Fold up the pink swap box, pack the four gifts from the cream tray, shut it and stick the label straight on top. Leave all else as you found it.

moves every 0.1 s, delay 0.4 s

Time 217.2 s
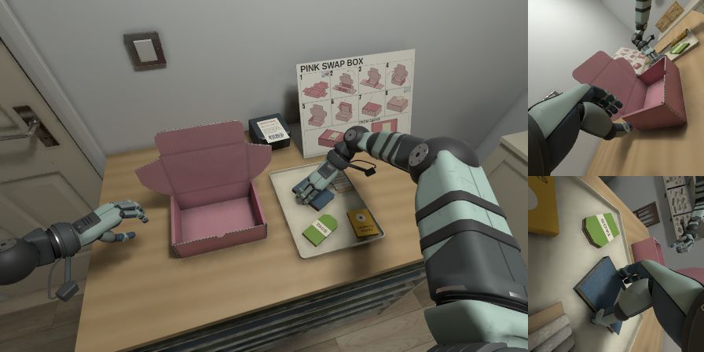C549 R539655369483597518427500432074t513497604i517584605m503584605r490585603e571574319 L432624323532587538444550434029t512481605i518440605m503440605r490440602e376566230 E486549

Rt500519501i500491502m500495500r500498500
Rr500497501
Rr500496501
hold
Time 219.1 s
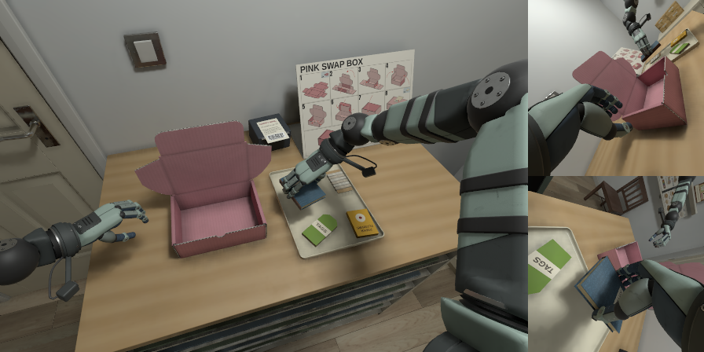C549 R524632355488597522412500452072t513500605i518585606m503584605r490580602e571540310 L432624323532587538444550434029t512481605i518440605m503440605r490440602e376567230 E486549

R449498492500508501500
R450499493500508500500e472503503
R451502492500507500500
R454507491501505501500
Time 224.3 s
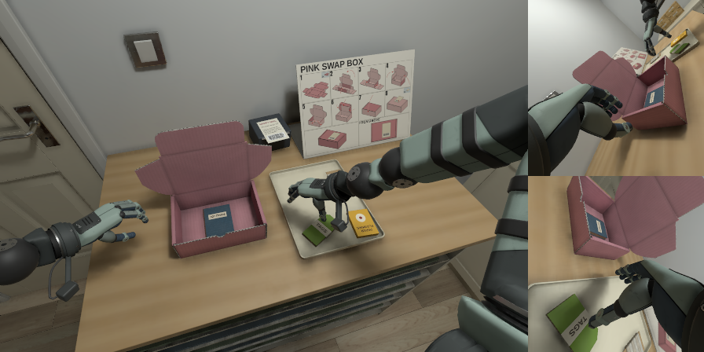C549 R530638342501600504422498562081t513491604i517588605m503588605r489588602e580532301 L432624323532587538444550434029t512481605i518440605m503440605r490440602e376567230 E486549

hold
hold
hold
hold
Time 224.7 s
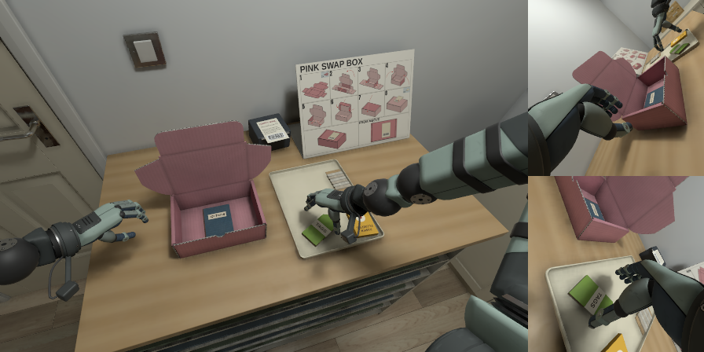C549 R538642339500600500433500574081t513491604i517588605m503588605r489588602e587535299 L432624323532587538444550434029t512481605i518440605m503440605r490440602e376567230 E486549

R502499499
hold
hold
hold
R501505500t500506501i500496501m501497500r500497500
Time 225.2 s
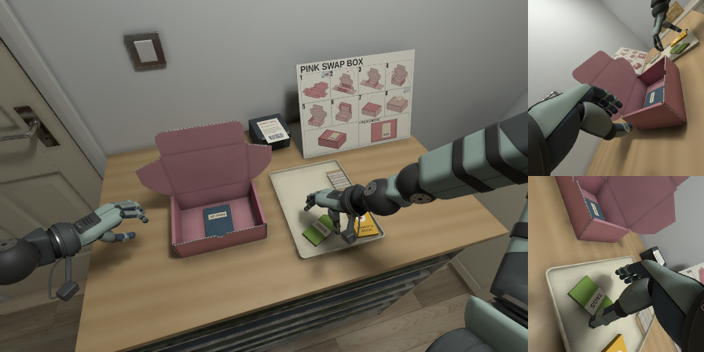C549 R538642338500600500433500574081t513491604i517588605m503588605r489588602e587534299 L432624323532587538444550434029t512481605i518440605m503440605r490440602e376567230 E486549

R502510500t500507501i500494501m501493500r500495500
R502511500t500507500i500495500m500495500
R502511500t500504500i500496500m500495500r500495500
R502512500t500503500i500497500m500495500r500495500
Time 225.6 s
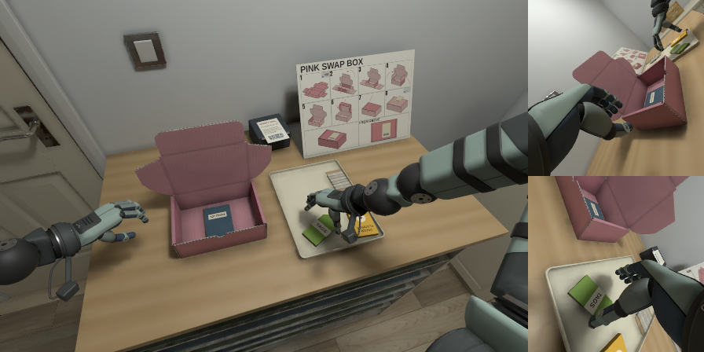C549 R539642339500600500432500574081t513491604i517587605m503588605r489588602e587534299 L432624323532587538444550434029t512481605i518440605m503440605r490440602e376567230 E486549

R502511500t500503500i500499500m500498500
R502511499t500509501i500496501m500498500
R501511498t499500500i500499500m500499500
R501511499t500498500
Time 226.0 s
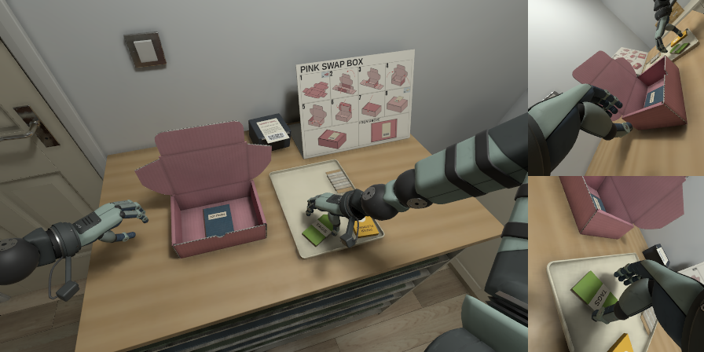C549 R539646339500600500432500574070t513499604i517581605m503582605r489583602e587538302 L432624323532587538444550434029t512481605i518440605m503440605r490440602e376567230 E486549

R501510499
R500506499
hold
hold
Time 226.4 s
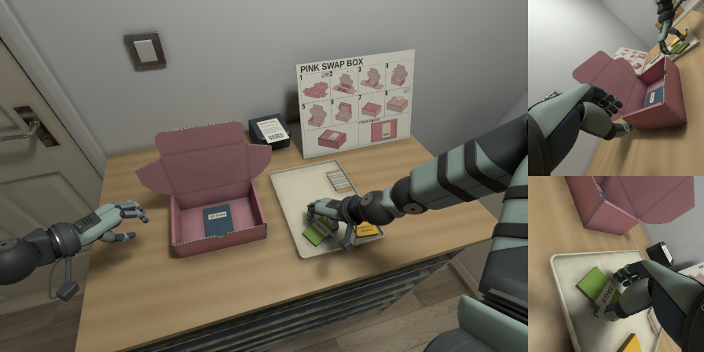C549 R540652339500600500432500574062t513504605i517578606m503579605r489579602e587542304 L432624323532587538444550434029t512481605i518440605m503440605r490440602e376567230 E486549

hold
R501500499t500502500i500498500m500497500r500497500
Rt500506500i500495500m500493500r500493500
Rt500509500i500492500m500490500r500490500
Rt500510500i500490500m500489500r500489500
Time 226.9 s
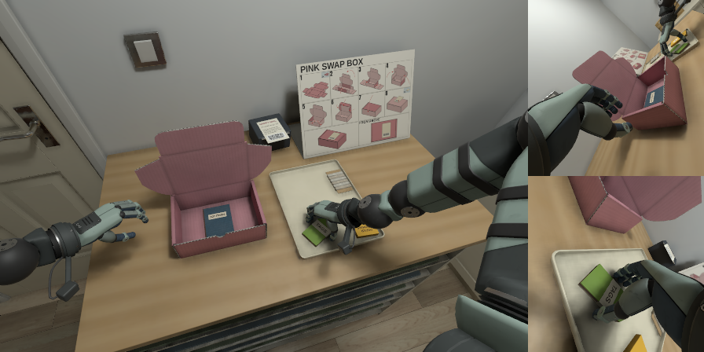C549 R540655339500600500432500574065t513501605i517578606m503579605r489579602e587545306 L432624323532587538444550434029t512481605i518440605m503440605r490440602e376567230 E486549

Rt500510500i500490500m500489500r500489500
Rt500498500i500490500m500501500r500495500
Rt500503500i500500499m500500499r500500499
Rt500510499i500500499m500499499r500499500
Rt500518498i500498499m500496499
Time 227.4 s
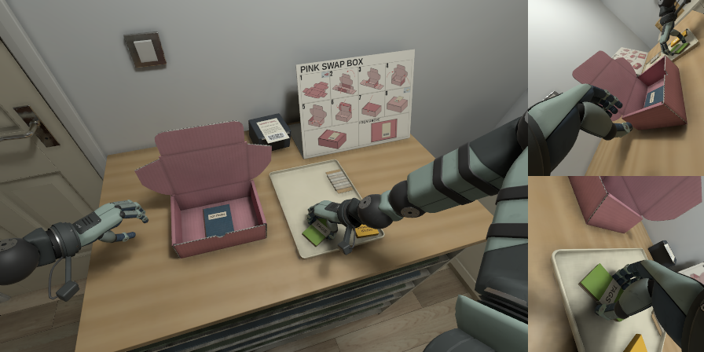C549 R540655339500600500432500574049t513508605i517571606m503569605r489569602e587545306 L432624323532587538444550434029t512481605i518440605m503440605r490440602e376567230 E486549

Ri500495500r500499500
Rt500516498i500491499m500493499
Rt499515498
hold
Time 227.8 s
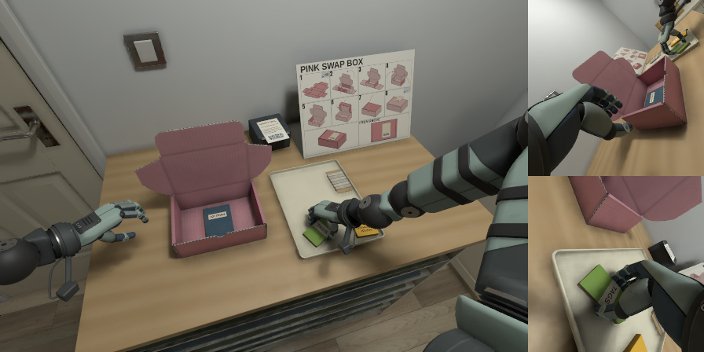C549 R540655339500600500432500574048t513507605i517568605m503568605r489566602e587545306 L432624323532587538444550434029t512481605i518440605m503440605r490440602e376567230 E486549

hold
hold
hold
R500492499
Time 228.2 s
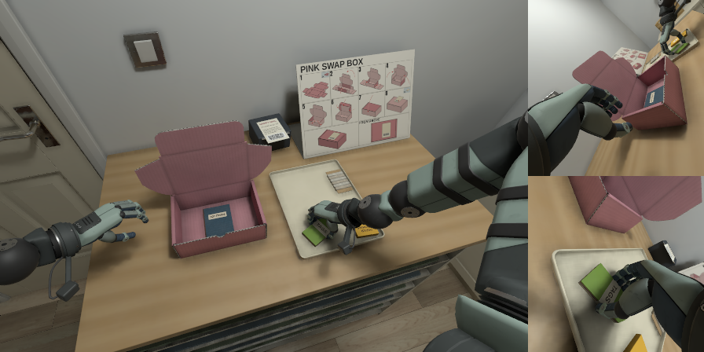C549 R540655339500600500432500574046t513509605i517568605m503568605r489567602e587545306 L432624323532587538444550434029t512481605i518440605m503440605r490440602e376567230 E486549

R500480499
R495469501500497500500
R486460506500490500500
R479462508500484500500
R477472509500482500500
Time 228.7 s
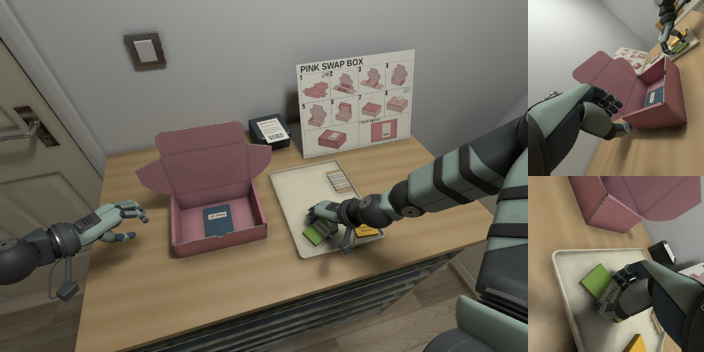C549 R540654339500600500432500574046t513509604i517568605m503568605r489567602e587544305 L432624323532587538444550434029t512481605i518440605m503440605r490440602e376567230 E486549

R477483509500482500500
R477489509500482500500
R477492509500482501500
R477493509500482501500
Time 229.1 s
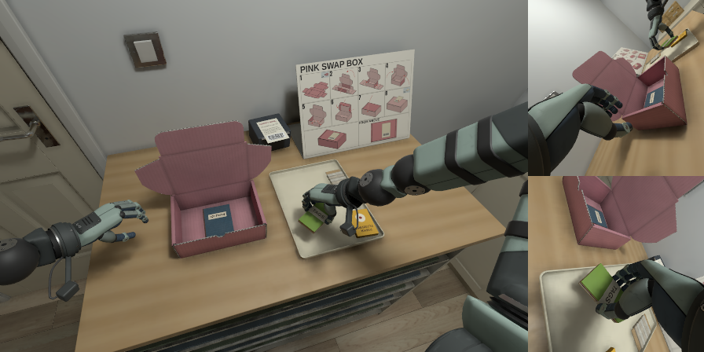C549 R534638342500600500423500564046t513509604i517568605m503568605r489567602e584533300 L432624323532587538444550434029t512481605i518440605m503440605r490440602e376567230 E486549

R476494508500482500500
R473494506501482500500
R466495502501482501500
R457497498500482501500
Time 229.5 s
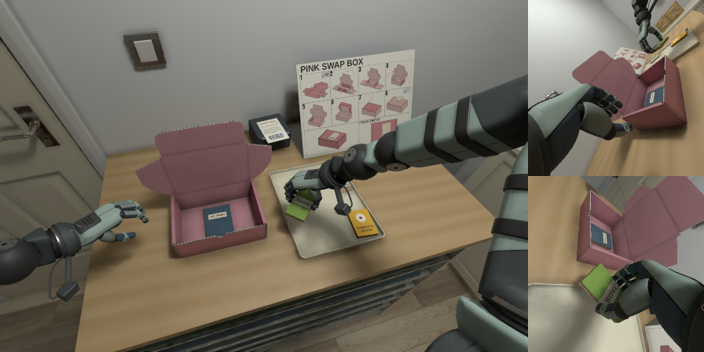C549 R524633346500600500409500541046t513509604i517568605m503568605r489567602e577532302 L432624323532587538444550434029t512481605i518440605m503440605r490440602e376567230 E486549

R451499496500482500500
R448499495500483500500
R449499494500483500500
R450499494500483501500
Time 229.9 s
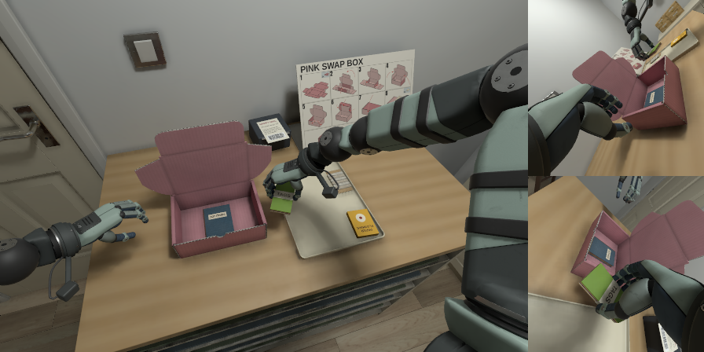C549 R511630348500600500401500514046t513509604i517568605m503568605r489567602e567534307 L432624323532587538444550434029t512481605i518440605m503440605r490440602e376567230 E486549

R454506493500487501500
R461520492
R473533493
R489541496501500501500
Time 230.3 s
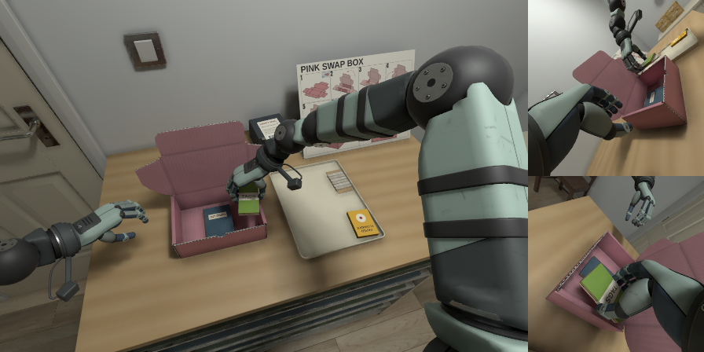C549 R492630347500600500400500490046t513509604i517568605m503568605r489567602e551538312 L432624323532587538444550434029t512481605i518440605m503440605r490440602e376567230 E486549

R500537498
R503527499
R502514499500500500500
R501505498
